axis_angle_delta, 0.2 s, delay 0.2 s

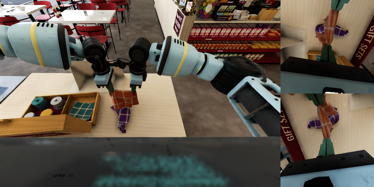R 445 33 230, -1 17 -98, 100 3 -1, 2. L 446 145 229, 0 -7 -100, -100 5 -1, 2. Base. Head 0 52. Camera 106 -2 623, 62 0 -78, 0 -100 0

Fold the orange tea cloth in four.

right position: 0.0 0.1 0.0; rotation: -0.95 -0.04 0.32 0.1; gripper: 0.1
left position: 0.0 0.1 0.0; rotation: -0.89 0.01 0.46 0.1; gripper: 0.0
base: 0.0 2.5 0.0
head: -0.1 0.0
